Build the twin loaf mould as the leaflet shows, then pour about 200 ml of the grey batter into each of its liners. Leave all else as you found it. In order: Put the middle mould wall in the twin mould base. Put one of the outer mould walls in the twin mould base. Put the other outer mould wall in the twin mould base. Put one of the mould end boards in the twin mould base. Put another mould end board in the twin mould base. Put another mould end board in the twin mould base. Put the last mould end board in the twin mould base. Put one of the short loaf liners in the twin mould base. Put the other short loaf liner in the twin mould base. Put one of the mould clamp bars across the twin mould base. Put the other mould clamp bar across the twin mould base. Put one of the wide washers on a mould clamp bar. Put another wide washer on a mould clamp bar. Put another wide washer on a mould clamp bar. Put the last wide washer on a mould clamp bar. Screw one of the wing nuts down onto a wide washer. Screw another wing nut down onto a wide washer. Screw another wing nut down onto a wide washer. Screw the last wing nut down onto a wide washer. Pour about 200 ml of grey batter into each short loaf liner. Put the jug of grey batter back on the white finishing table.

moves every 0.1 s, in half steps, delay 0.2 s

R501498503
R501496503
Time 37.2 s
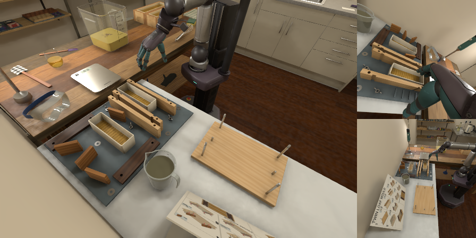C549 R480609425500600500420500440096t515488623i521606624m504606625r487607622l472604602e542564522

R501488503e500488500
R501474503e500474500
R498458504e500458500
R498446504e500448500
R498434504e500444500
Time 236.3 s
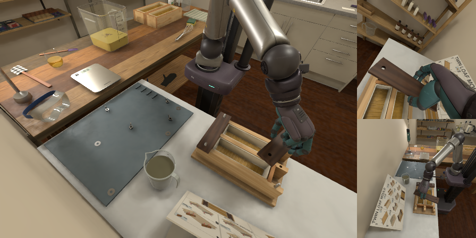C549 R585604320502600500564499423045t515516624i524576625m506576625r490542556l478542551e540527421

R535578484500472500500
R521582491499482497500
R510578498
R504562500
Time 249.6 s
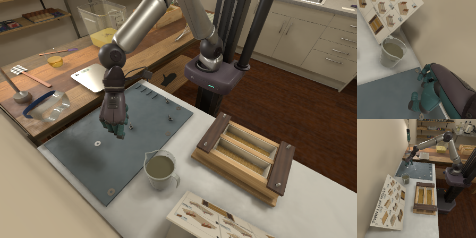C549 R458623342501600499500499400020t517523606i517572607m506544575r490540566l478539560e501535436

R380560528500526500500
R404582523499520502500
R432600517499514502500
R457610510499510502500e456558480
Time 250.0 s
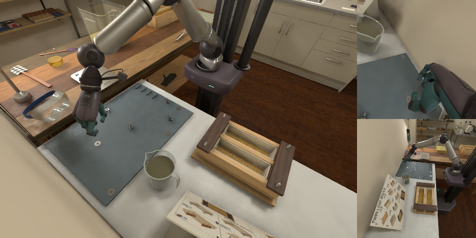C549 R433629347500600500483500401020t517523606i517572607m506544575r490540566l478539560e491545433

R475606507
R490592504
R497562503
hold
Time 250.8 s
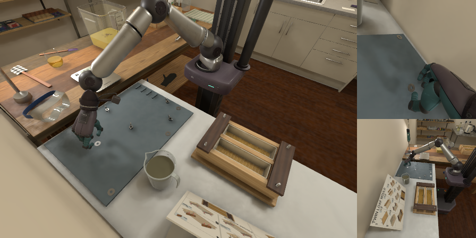C549 R426651349500600500478500403020t517523606i517572607m506544575r490540566l478539560e483555430

hold
hold
R503498499
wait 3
R502510501
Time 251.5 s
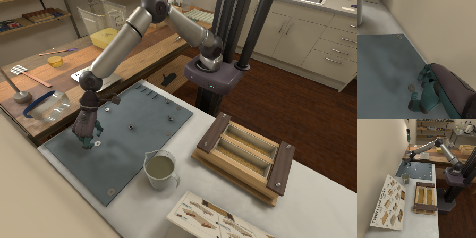C549 R426651348500600500478500403020t517523606i517572607m506544575r490540566l478539560e483555430

R502518501
R502526501
R502528501
R502524501
R502518501
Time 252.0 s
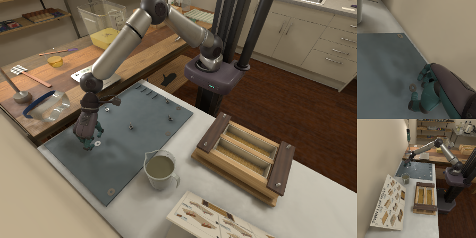C549 R426654348500600500478500403020t517523606i517572607m506544575r490540566l478539560e482557430

R501512503
R501506503
hold
hold
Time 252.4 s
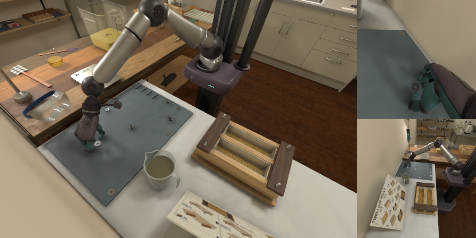C549 R426657348500600500478500403020t517523606i517572607m506544575r490540566l478539560e481558430

Rt500504501i500495501
hold
hold
Rt501502500i501495500
Rt501502500i501495500
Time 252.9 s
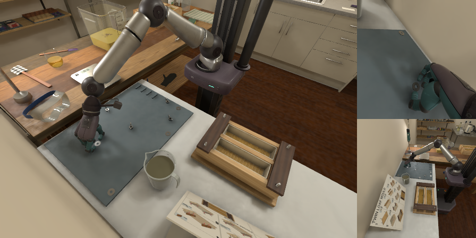C549 R426657348500600499478499403014t517526607i517568608m506544575r490540566l478539560e481558430

Rt500498500i501495500
Ri500495500
Ri500495500
Rt500498500i500495500
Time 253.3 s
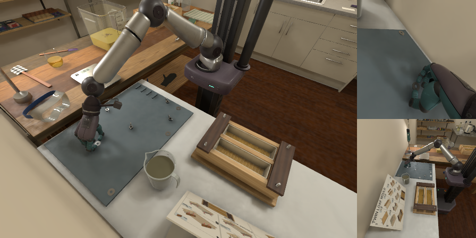C549 R426657348500600500478499403011t517527606i518562608m506544575r490540566l478539560e481559430

Ri501495500
Ri501495500
Rt500503499i500499499m500500499r500500499l500500499
Rt500506498i500498498m500500497r500500497l501500497
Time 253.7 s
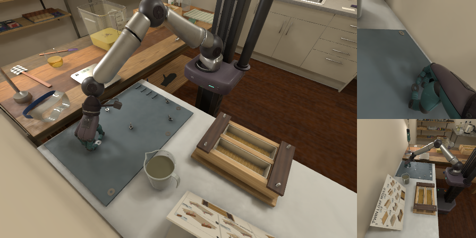C549 R426657348500600499478499403011t517524607i519558608m506543574r490540566l478539560e481558430

hold
R502498501m500500497r500500497l501501497
R502494501t500502498m500500497r500500497l501500497
R502486501m500500497l500500498
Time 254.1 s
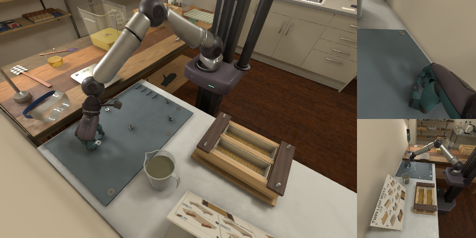C549 R426657349500600500478499403010t517527607i518560608m506544572r490540564l479539557e481558430

R502480501m500500497r500500497l500500498
R502474501t500501499m500500497l500501498
R502472501t500500499i501496498r499501498
R500476500l500501500
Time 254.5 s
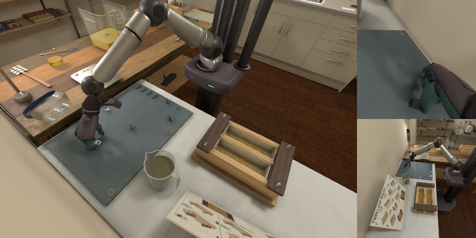C549 R426656348500600500478500403010t517527606i518560608m506544568r491540561l479539555e481558430

Rm500500501r500501500
Rr500501501l500500501
R501496503
hold
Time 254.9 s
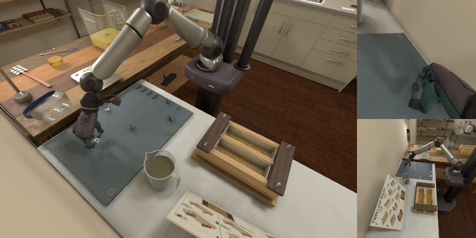C549 R426653348500600500478500403010t517526606i518559608m506544567r490541559l479541554e483556430

hold
R502498501
R502482501
R502452501
R508416501500498500500
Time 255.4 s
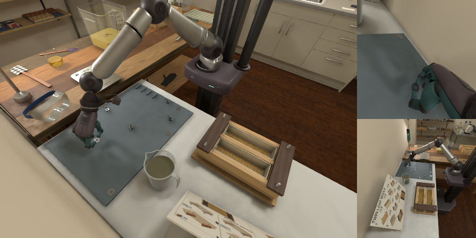C549 R426652348500600500478500403010t517526606i518559608m506544567r490542560l478540554e483556430

R517386501500494500500
R538374498500484500500
R564378497500474500500
R593400495501464498500
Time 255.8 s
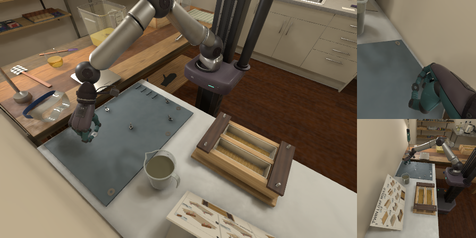C549 R428637348500600499480499402010t517526606i518559608m506544567r490542560l478540554e488548432

R617430495503454499500
R633460493500446500500
R645480491500442500500
R648492493500440500500t499502499
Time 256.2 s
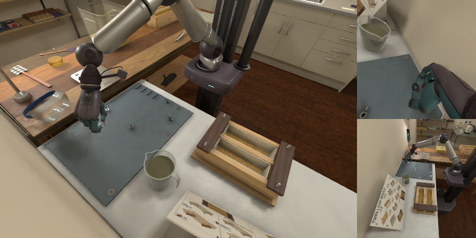C549 R444624347500600500502500400010t517526606i518559608m506544567r490542560l478540554e494540436

R651496491500440500500i500496498m500500499
R651498491501438498500t500503499i501495498r500500499l500500499
R651498491501438498500m500501498r500500498
R651498491501440498500l500501498
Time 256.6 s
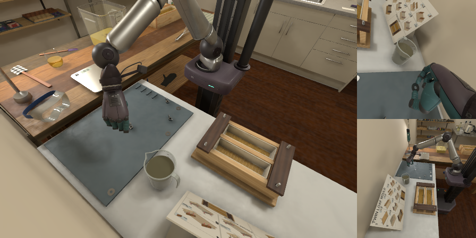C549 R467624345499600500534500406010t517526607i518559608m506544567r490542560l478540554e498537438

R651498491500440500500r500501498
R650498493498440499500m500500499
R650498493499440497500
R648498493501440498500e519500469
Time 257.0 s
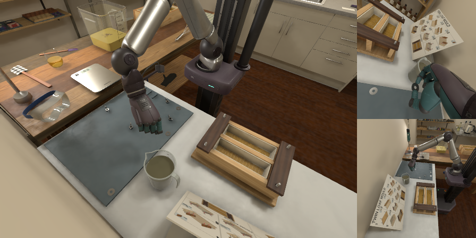C549 R491624344499600500563500422010t517527607i519560608m506545565r490542557l478541552e501535437

R648498493501440498500
R649498491500440500500
R648498493500440500500
R650500493500440500500
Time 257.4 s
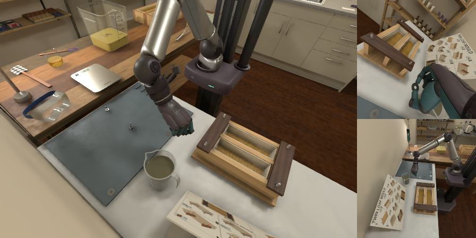C549 R514623342500600500584500446010t517527607i519560608m506544565r490543557l478541552e504535432

R648500493500440500500
R648500493500440500500
R648498493501440498500
R648498493499440497500
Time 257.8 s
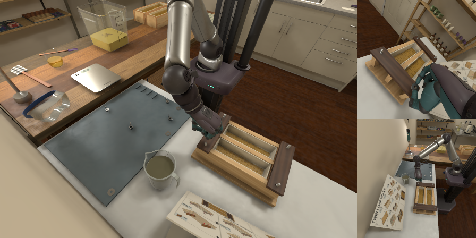C549 R537624340500600500597500476010t517527607i519560608m506544565r490543557l478541552e507537424

R650498493499440497500
R650498493499440497500
R648498493500440500500
R648498494500440500500
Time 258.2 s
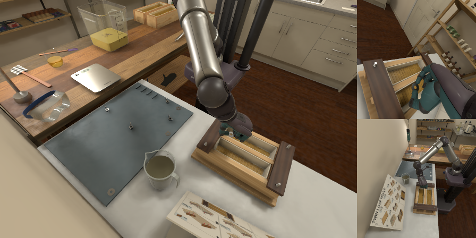C549 R557624339500600500600500505010t517527607i519560608m506544565r490543557l478541552e510540416

R648498494500440500500
R649498495498440499500
R650498493498440499500
R646500494500442500500
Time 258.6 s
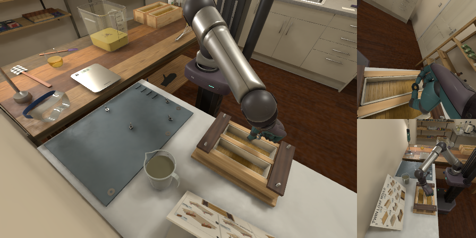C549 R584624337500600500591500541010t517527607i519560608m506544565r490543557l478541552e523549399

R637504494500446500500
R610516496500456500500
R574532499500470500500
R540536502500482500500
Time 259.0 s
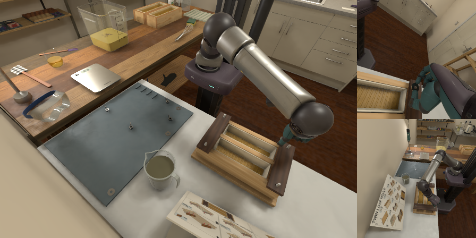C549 R605624336500600500575499566010t517527607i519560608m506544565r490543557l478541552e539559387

hold
hold
hold
hold
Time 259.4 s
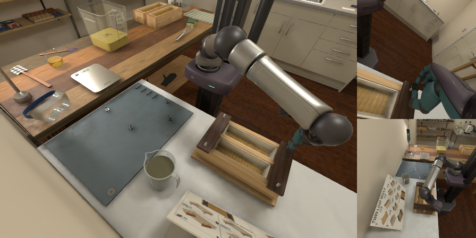C549 R610629335500600501570499572010t517527607i519560608m506544565r490543557l478541552e544563384

R499500502
hold
R499502502
R499504502497500501500
R499508502
R498508504
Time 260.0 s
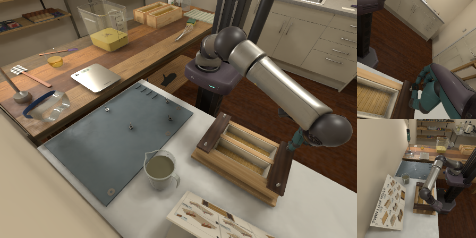C549 R610629335500600501570499572010t517527607i519560608m506544565r490543557l478541552e545563384

R500508504
R500508504
R501506503
R499506502
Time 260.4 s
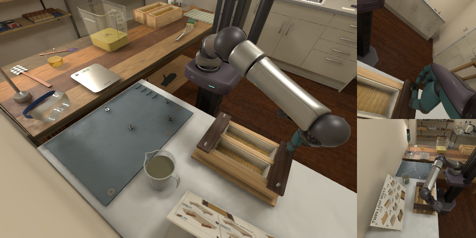C549 R610631335500600500570500572010t517527607i519560608m506544565r490543557l478541552e544563384

hold
hold
hold
hold
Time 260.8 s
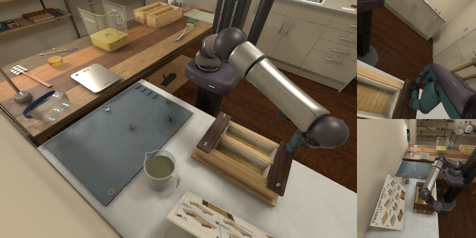C549 R610632335500600500570500572010t517527607i519560608m506544565r490543557l478541552e544564384

hold
R500498504
R498498506
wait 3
R498504504
R498510504
R498516504
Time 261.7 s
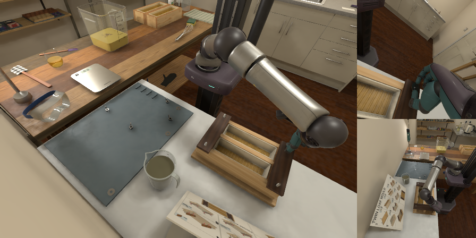C549 R610632335500600500570500572010t517527607i519560608m506544565r490543557l478541552e544564384

R498518504
hold
hold
hold
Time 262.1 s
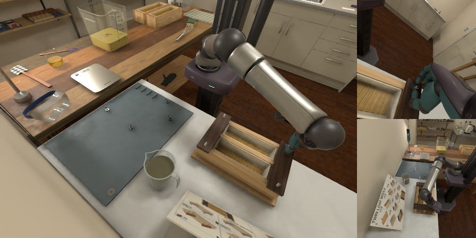C549 R610635335500600500570500572010t517527607i519560608m506544565r490543557l478541552e544564384

hold
Ri500496498
Rt500501499i500499499
Rt500499500i500501500
Rt499496500i500503500
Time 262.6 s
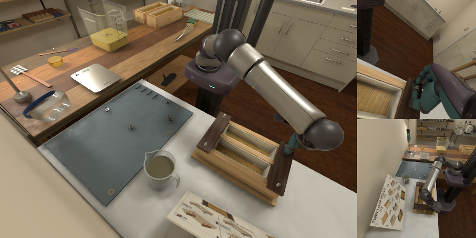C549 R610635335500600500570500572010t517527607i518560608m506544565r490543557l478541552e544565384

Rt500494501i500505500
R501498503t500495500i499511500m500499504r500498503l500500502
Rt500499499m500500506r500498504l501497503
Rm500500506r500498504l501498504
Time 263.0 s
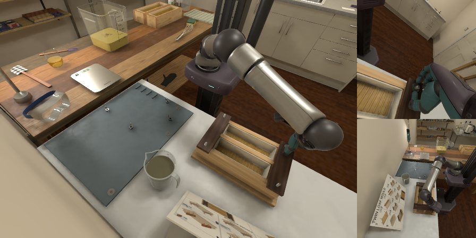C549 R610635336500600500570500572017t516522607i518564608m506544565r490542557l478541552e544565384

Ri499501499m500500505r500498503l500500502
Rr500499503l500500502
Rm500500502l501499502
Rr500500502l501499503
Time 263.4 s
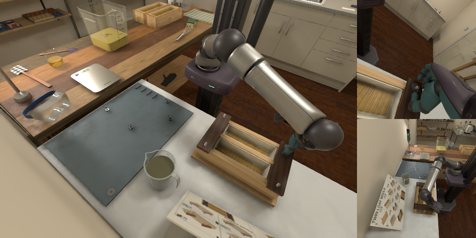C549 R610635335500600500570500572020t516522606i517571608m506544572r490539562l478540556e544565384

Rm500500501
Rr500501501
Rr500501501
R498492504
R494466504500502500500
R482438506500508500500
R448430515500524500500
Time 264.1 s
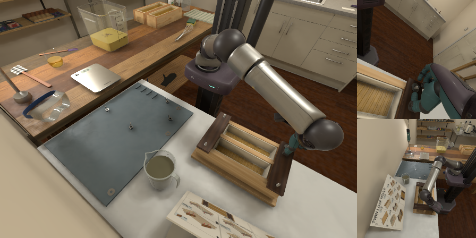C549 R610635336500600500570500572020t516522606i517571607m506544574r490540566l479539559e544564384

R411440526500542500500
R378460533500558500500
R361478537500568500500
R353492541501572498500
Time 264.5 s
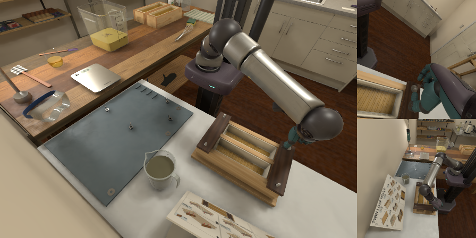C549 R604626337500600500577500564020t516522606i517571607m506544574r490540566l479539559e538557389

R350498542501572498500
R350500542500572500500
R349498541500574500500e450432620
R349498541500574500500
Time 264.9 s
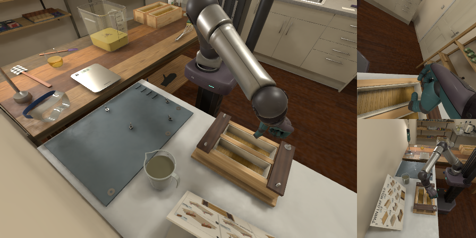C549 R579624343500600500596500528020t516522606i517571607m506544574r490540566l479539559e517541410

R349500541500574500500
R349500541500572500500
R349500541500572500500
R349498541500572500500
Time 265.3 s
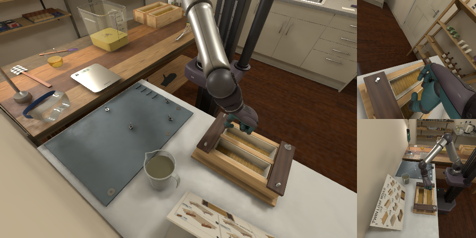C549 R559623348500600499600500493020t516522606i517571607m506544574r490540566l479539559e513534424

R349498541502574501500
R350498542502574501500
R351502540500574500500
R353512541500572500500
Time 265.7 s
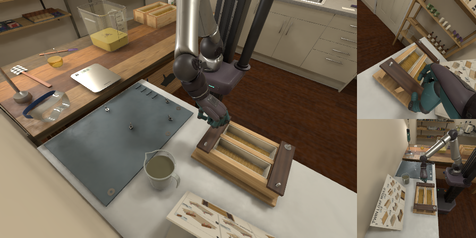C549 R535624354500600499589499455020t516522606i517571607m506544574r490540566l479539559e512528439

R358528538500568500500
R380556534500558500500
R404582527499546502500
R436602519499532502500
